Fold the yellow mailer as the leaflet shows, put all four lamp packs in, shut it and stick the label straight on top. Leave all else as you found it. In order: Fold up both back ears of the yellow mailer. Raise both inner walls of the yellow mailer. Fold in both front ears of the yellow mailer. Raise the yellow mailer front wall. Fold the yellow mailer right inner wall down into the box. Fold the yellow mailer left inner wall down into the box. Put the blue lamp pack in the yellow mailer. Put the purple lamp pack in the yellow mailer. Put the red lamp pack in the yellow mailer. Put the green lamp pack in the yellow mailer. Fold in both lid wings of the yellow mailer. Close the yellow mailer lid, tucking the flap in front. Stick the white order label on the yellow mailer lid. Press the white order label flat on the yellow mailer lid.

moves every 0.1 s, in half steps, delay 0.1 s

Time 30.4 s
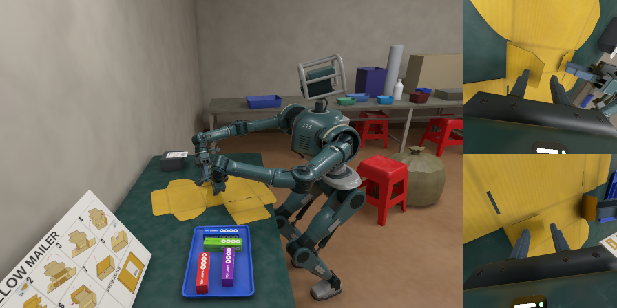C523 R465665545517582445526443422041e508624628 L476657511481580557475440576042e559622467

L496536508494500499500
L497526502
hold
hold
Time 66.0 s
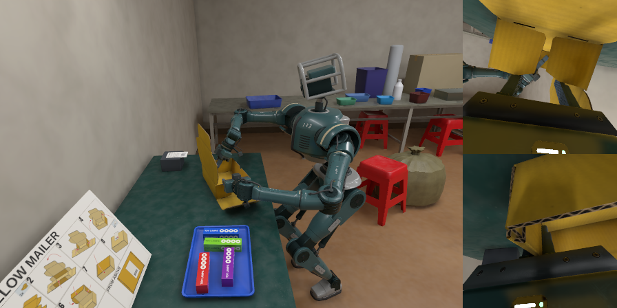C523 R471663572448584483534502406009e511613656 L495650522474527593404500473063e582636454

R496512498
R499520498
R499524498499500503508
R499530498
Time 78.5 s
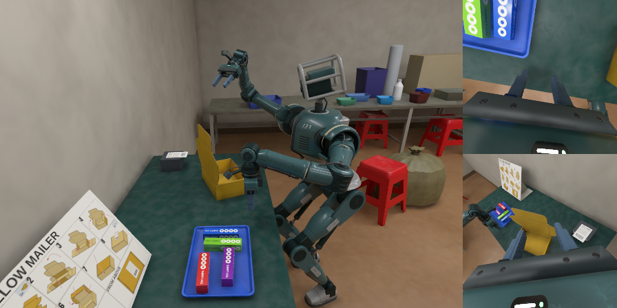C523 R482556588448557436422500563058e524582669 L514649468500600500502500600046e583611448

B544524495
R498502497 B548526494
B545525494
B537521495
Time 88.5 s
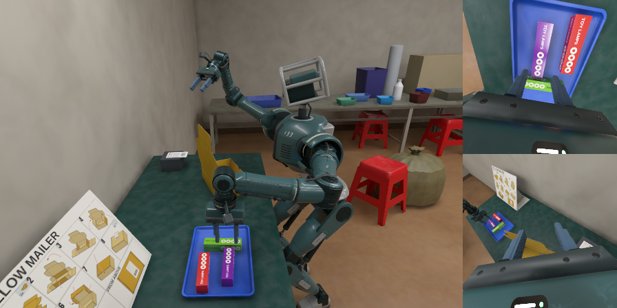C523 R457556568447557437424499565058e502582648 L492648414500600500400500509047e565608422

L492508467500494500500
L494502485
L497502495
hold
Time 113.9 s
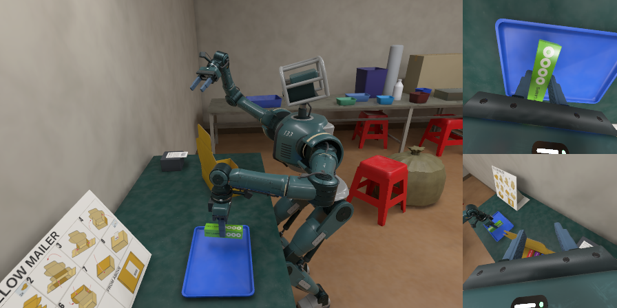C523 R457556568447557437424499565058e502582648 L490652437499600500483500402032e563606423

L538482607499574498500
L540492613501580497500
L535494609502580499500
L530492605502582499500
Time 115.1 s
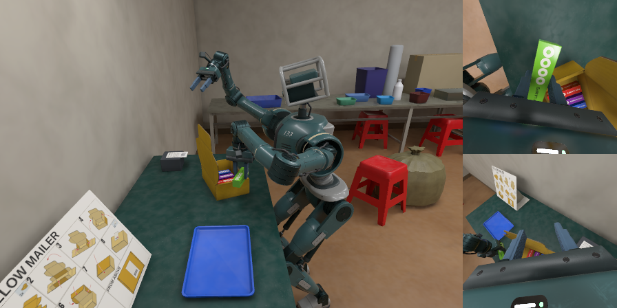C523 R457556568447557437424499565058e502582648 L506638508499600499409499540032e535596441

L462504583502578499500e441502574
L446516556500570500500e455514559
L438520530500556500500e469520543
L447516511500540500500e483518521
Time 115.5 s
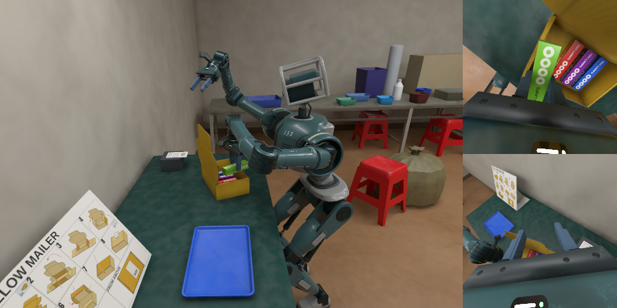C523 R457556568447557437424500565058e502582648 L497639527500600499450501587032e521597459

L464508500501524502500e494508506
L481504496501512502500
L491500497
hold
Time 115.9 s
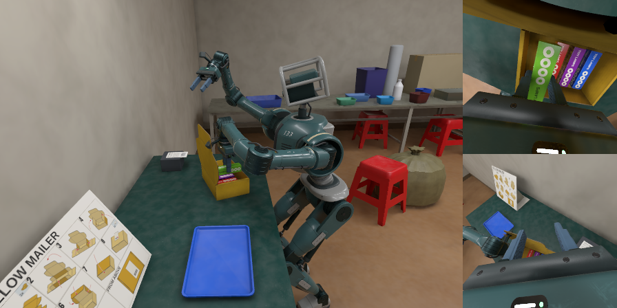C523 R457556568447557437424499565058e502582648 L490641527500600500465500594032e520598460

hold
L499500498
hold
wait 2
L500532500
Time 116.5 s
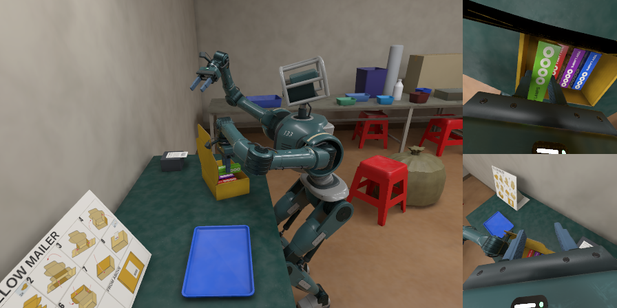C523 R457556568447557437424499565058e502582648 L490641527500600500465500594032e520599460

L502564499
L502574499
L500568500
L500558500
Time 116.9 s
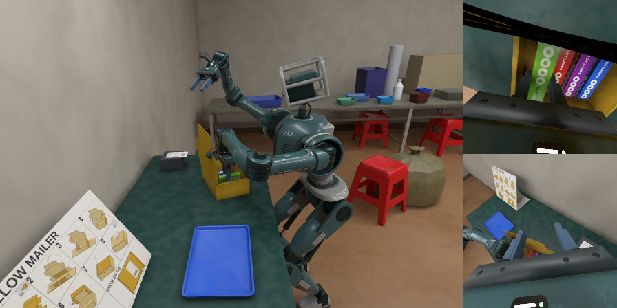C523 R457556568447557437424499565058e502582648 L490654527500600500465500594032e519604459

L500550500
L500538500
L500526500
L500516500
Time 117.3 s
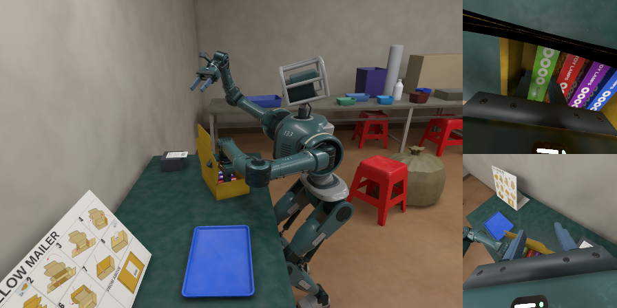C523 R457556568447557437424499565058e502582648 L490664527500600500465500594032e519610458

L500508500500500500508
L500504500
hold
L500502500
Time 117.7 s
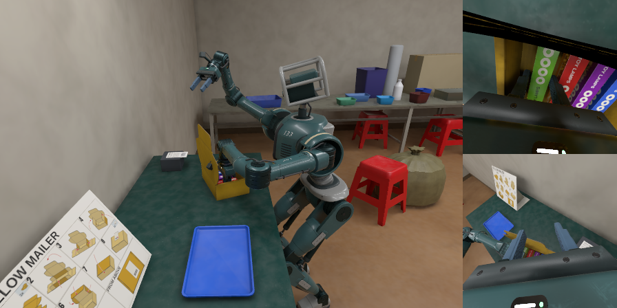C523 R457556568447557437424499565058e502582648 L490666527500600500465500594040e519611458

hold
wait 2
R458502485 L502448499500498500500
R415506471 L502398496501496502518
R407522466 L503394486506486506500
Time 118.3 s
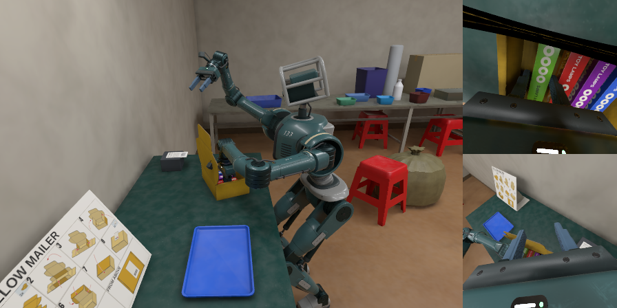C523 R453556567447557437424500565058e501582646 L490662527500600500464500593040e519609458

R418538471 L509410474512474511500
R428554476 L515434458517458518500
R434568477 L518454444522444522500
R442580479 L521466435525434522500e582494414
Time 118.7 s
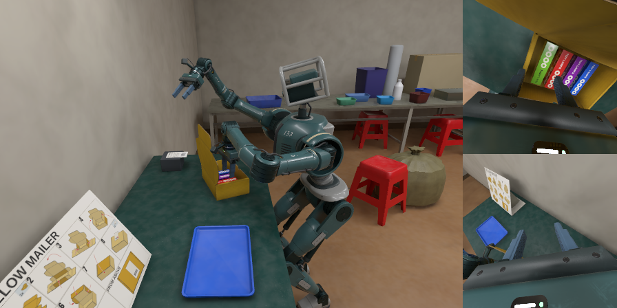C523 R435564560447557438424499564058e495585638 L492642521490599507447489584058e526601450

R449584481499502498500 L524472428526428521500
R457574486 L520478426530428519500
R463560489 L513482426533426516500
R477542491 L501488427537428511500
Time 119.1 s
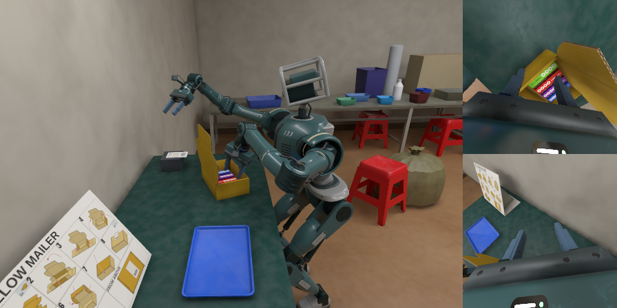C523 R423582556447557438424500565058e491594637 L497635506467593516417464542058e546602431

R485528496 L490492425540428509500
R493512497 L481494426542430508500
R497504499 L476494425544430509500
L471492421546432510500
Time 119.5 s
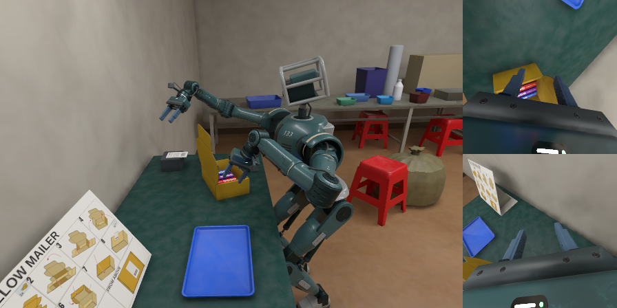C523 R420588555447557438424500565058e490597637 L495633487448583520416453473058e571609420

L464490418544432511500
L457486415544432511500
L452484414545432513500
L450482411546432515500
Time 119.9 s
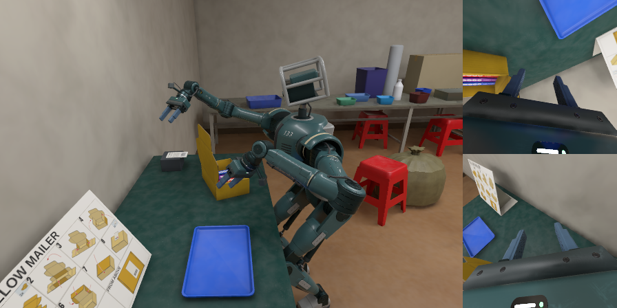C523 R420588555447557438424500565058e490597637 L488631471433573516442463427058e581611419

L451482410543434517500e520500501
L458484417537440516500e510498500
L467484430533448514500e500500500
L476490451523462509500e496500501
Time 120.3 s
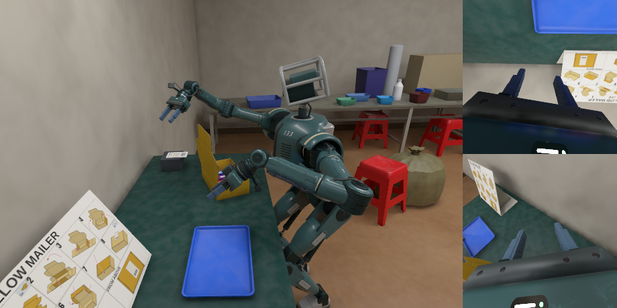C523 R420588555447557438424500565058e490597637 L478627452421561501489487401058e586612419

L486494468513476505500
L494496485507488503500
L499498496501496502500
L500500500
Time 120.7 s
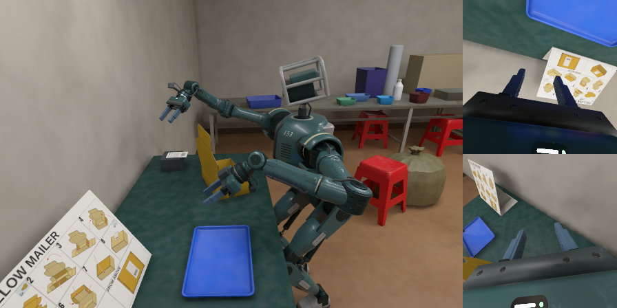C523 R420588555447557438424500565058e490597637 L474625444418557492509500400058e585612419

hold
B499500499
B493495494
B483487485
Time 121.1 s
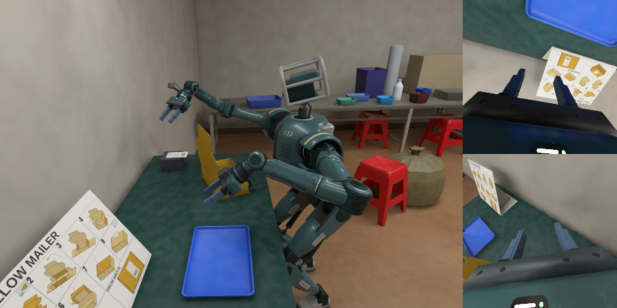C523 R420588556446558438425500566058e492597638 L474626445418557493509500400058e585612420

B472480476
B465475471
B464474470
B469478474
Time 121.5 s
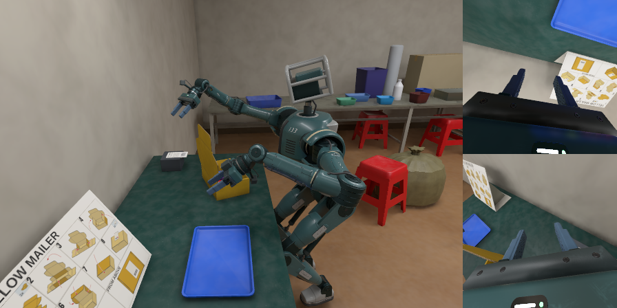C523 R431588579442557442429500571058e505597653 L477625465418557498502500400058e585612429

B478485482
B491493492
hold
hold
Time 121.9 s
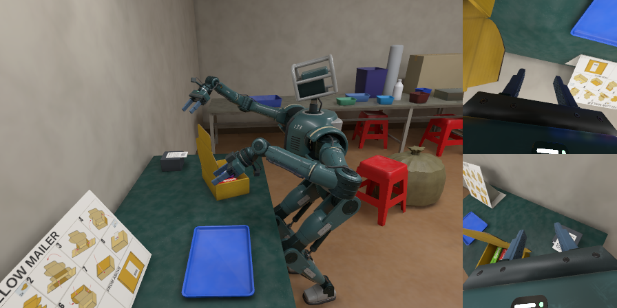C523 R438588594440557445433500574058e519597666 L479625477418557502497499400058e586612438

hold
hold
hold
hold
R499546498
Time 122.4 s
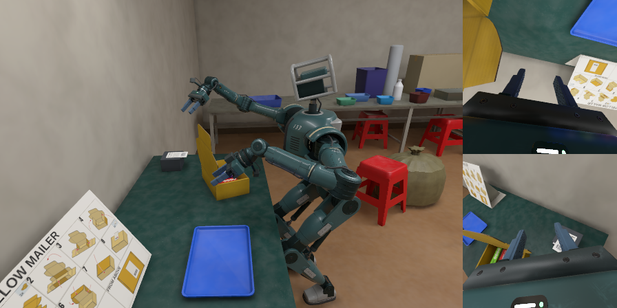C523 R438588593440557445433500574058e518597666 L479625477418557502497500400058e586612438

R498594497
R496618498
R498614497
R501602497
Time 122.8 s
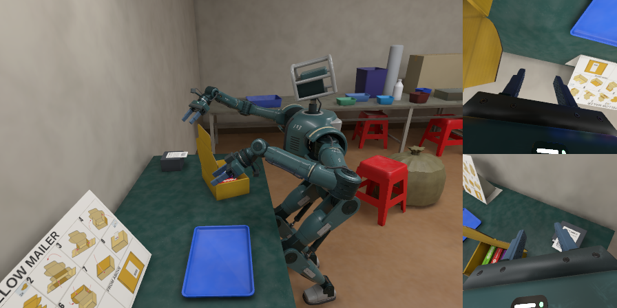C523 R438605593440557445433500574058e519606670 L479625477418557502497500400058e586612438

R501586497
R500562500
R500538500
R500518500
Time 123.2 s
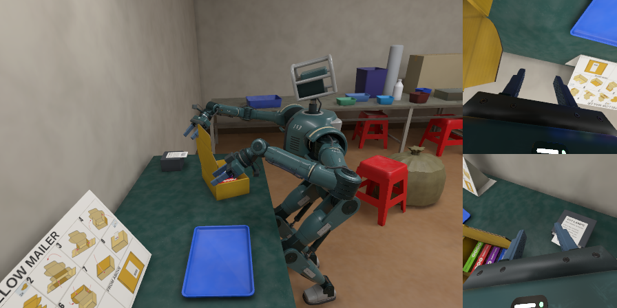C523 R438624592440557445432500574058e521615674 L479625477418557502497500400058e586612438

hold
R500502500
hold
hold
hold
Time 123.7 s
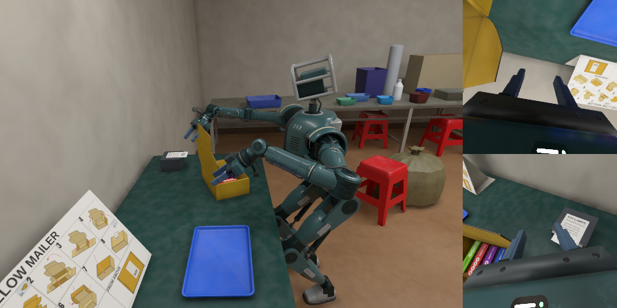C523 R438626592440557445432500574058e521616674 L479625477418557502497500400058e586612438

R512500485501500497500 L507500524501500497500
R521500471 L514502546502500496500
R524500472 L512500543
R520500484502500499500 L509500528
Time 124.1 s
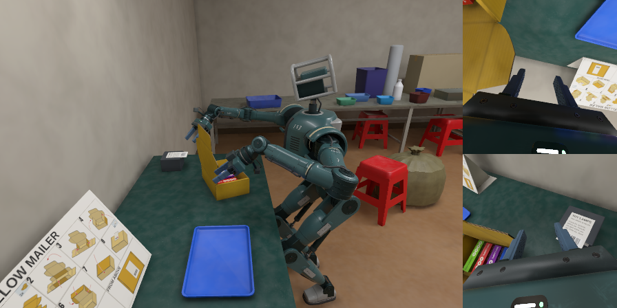C523 R441626588440558445432501574058e521615673 L481625483419558502497501400058e584611438

R523500494 L515500522
R527500501 L520500518
R534500501 L525500522
R538500496 L526500528
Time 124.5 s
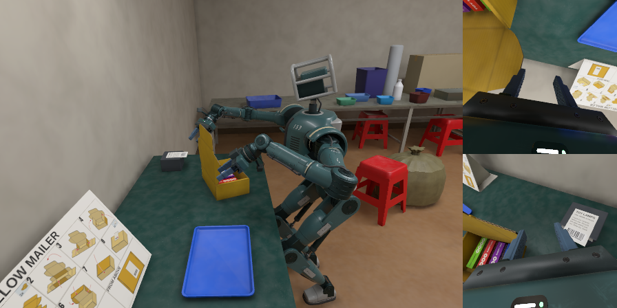C523 R446626588440559446433500574057e522615675 L484625487419559502498500400057e583611439

R542500491e511492517 L528498534
R546500486 L525498541e489498502
R545500481 L520500544e482492505
R537502480 L515500540
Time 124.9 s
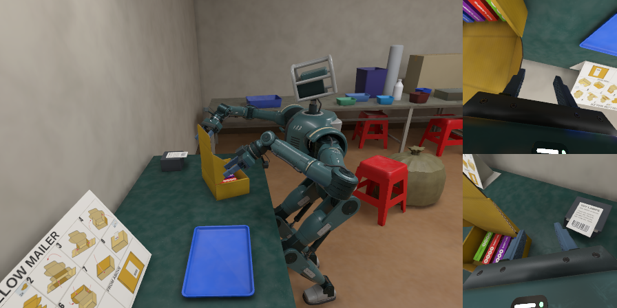C523 R455626587440559445433500574058e525614678 L490625494419559502498500400058e583612439

R524504486 L510502525
L502500511
hold
hold
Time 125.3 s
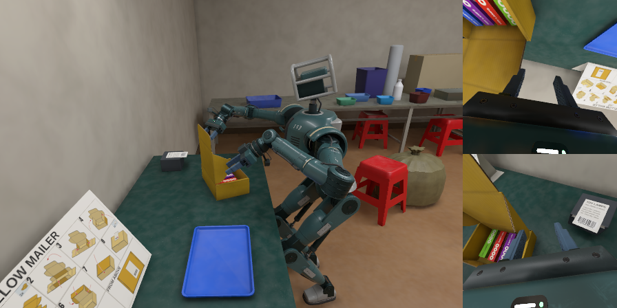C523 R459626585440559445433501574058e525613679 L492625498419558502498500400058e580611439

R500502478498476501500 L486502512501524502500
R500502461497452502500 L472502523502548503500
R499500462494442502500 L472502523503558505500
R498498468492436503500 L478500522504564507500
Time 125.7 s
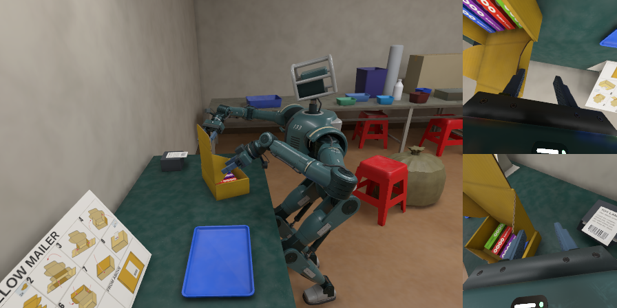C523 R459626579458557429414502552058e523616677 L488625502422557526469501405058e584612438

R498496472492434503500 L480498521504564507500
R501492473492436503500 L483494521504562507500
R505492472489436502500 L486494522506564508500
R510492472488434501500 L487494528507566507500
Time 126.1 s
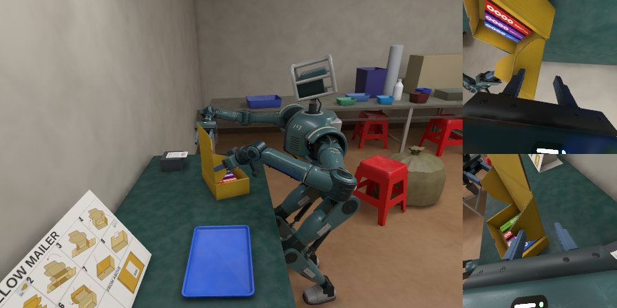C523 R458625574492553415401502511058e518620669 L484625506438553558433502426058e583613439

R511494471490434500500 L490494531509568506500
R516492460493446500500 L490492543508554504500
R522490451498468501496 L487492552504532502496
R522492451501484502500 L486490555499516503500
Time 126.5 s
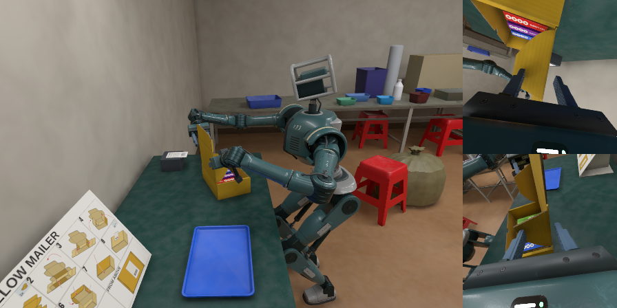C523 R462624565530547417406502467057e509619645 L481623514468547582407503463058e566618444

R517498457500496500483 L485496546498506501482
R513502469498500504500 L490502528498500504500
R512502485497500509480 L497502514497498509479
R507502496496502515500 L502502506496500515500
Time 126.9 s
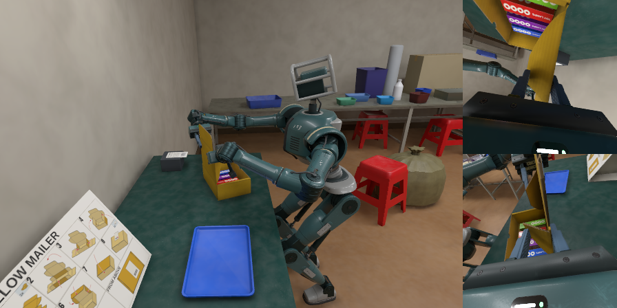C523 R465623558531546417407500464036e508619642 L479623521469547583406500465036e561618446

R503504498494502516490 L501502502494500516490
R500504500493500519490 L503504501493500519490
R503506501495500521490 L503506501492498520490
R508508504491500523492 L509508503491498523492
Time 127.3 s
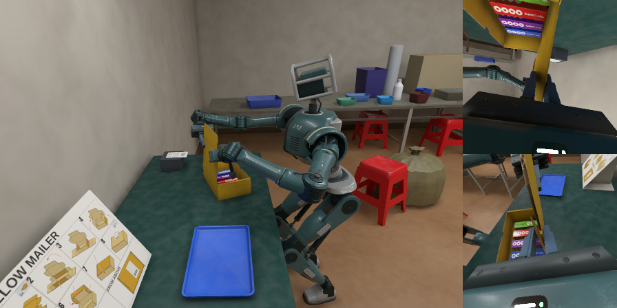C523 R466624558525546415407486465013e509622646 L479623522463546580407486466012e563618445

R517510508489500527494 L518510505490500528494
R527516511487502538500 L526516507487500538500
R534524515482502548500 L534522511482496548500
R538530518478502553500 L537530511481496554500
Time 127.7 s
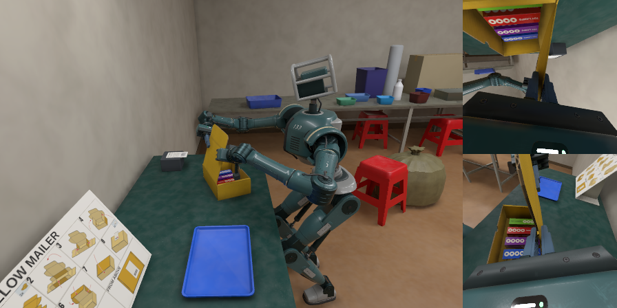C523 R471626560515543411414461467008e513627655 L485625524453543577413461469008e570619443

R537534516478504553500 L537534511481498554500
R531534513482504548500 L530534509483498550500
R525530512483502543500 L526530507486498543500
R516522509488500532500 L517522503490498531500
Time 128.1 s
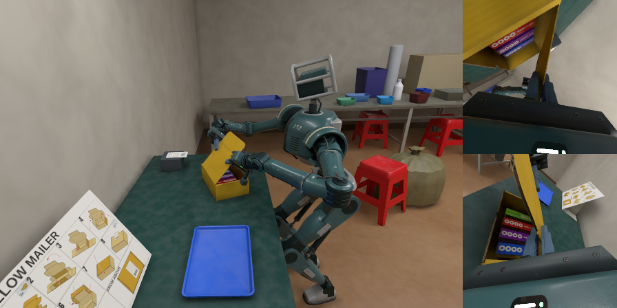C523 R480633563498531405438425477008e525641670 L493633527436531571438424478008e584620439

R509516506492502520500 L511516502495498521500
R503508505495502511500 L506508498498498511500
hold
L501500497
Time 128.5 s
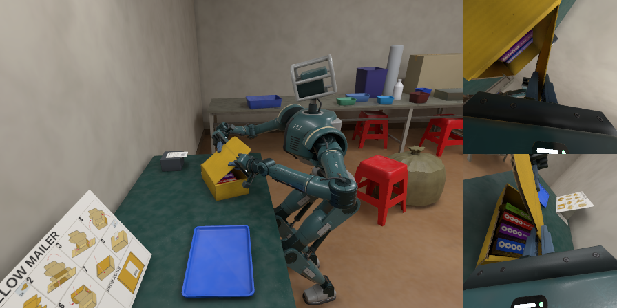C523 R481635564495528404447418479008e528644672 L495635528433527569446418481008e586620439

hold
hold
L497500492502498499518
L497498485
L508498461502498499500
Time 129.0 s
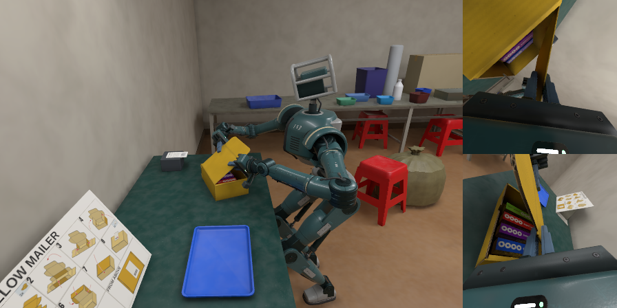C523 R481635564495528404446418479008e528644672 L494635527433528569446418481017e586620438

L519496439502498496500
L521486435503496491540
L519468446503496479540
L513454469504494463540
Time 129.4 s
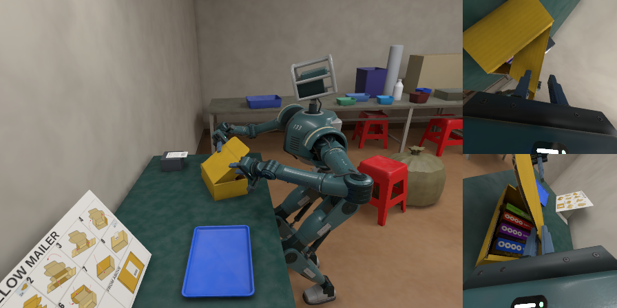C523 R481635564494528404446418479007e528644672 L498633515434531568442422478039e596615437

L504442495505492451540
L495438518504488445540
L488442539502488446538
L483452560502490450500
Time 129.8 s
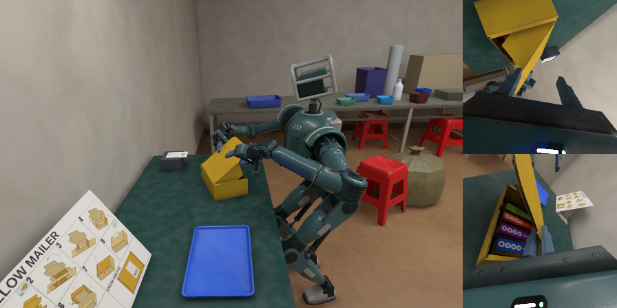C523 R481635564494528404446418479007e528644672 L498619517446554565417453470080e584615439

L478468578500492457500
L475480584498494465500
L478488578499496474500
L484492562499498481500
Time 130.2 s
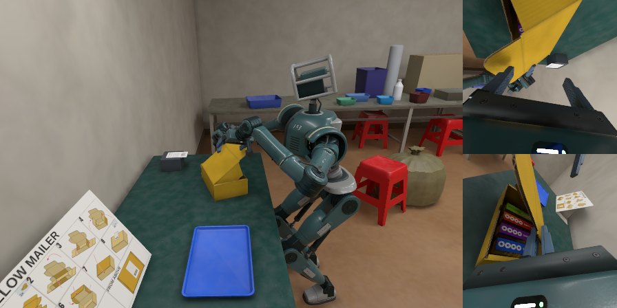C523 R481635564495528404446418479007e528644672 L493613534460567562409477466100e557611448

L487494542498498487500
L497502528500498493500
L518514519
L532528515500500500500
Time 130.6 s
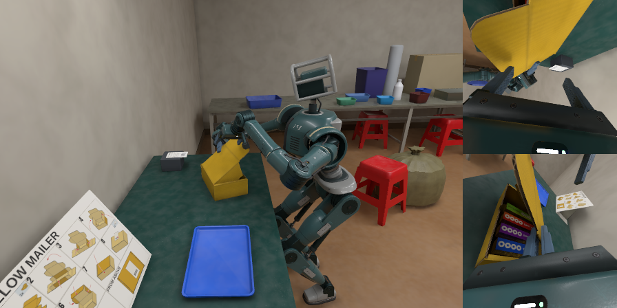C523 R481635564495528404446418479007e528644672 L492613540463570562408483465100e551610453

L532538512
L526546509
L519554507
L509558503
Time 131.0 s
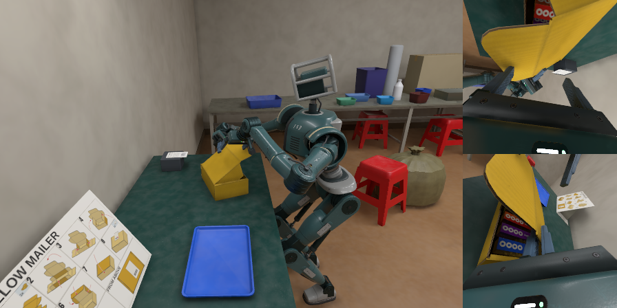C523 R481636564495528404447418479008e528644672 L498621543463569562408482464099e554613451

L496560498
L483558492
L473548489
L472534487498500501460
